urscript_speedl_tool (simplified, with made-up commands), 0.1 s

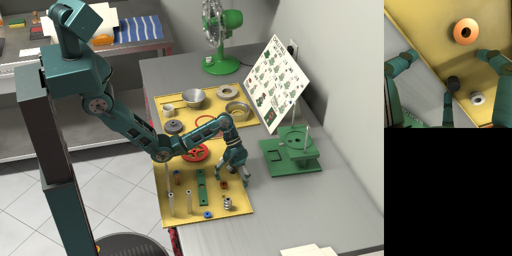R 113 1339 1291, -5 100 -1, -65 -2 76, 111, tips 0 -64 153, 55 32 153, -56 32 152. Base. Camera 1356, -3 64 77, 100 4 0

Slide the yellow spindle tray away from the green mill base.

speedl(in_tool([0.044, 0.033, 0.003, 0.00, 0.00, 0.00]), a=5)
rq_move(70)
set_thumb([0.000, 0.000, 0.000])
set_index([0.000, 0.000, 0.000])
set_middle([0.000, 0.000, 0.000])
set_base([0.000, 0.000, 0.00])
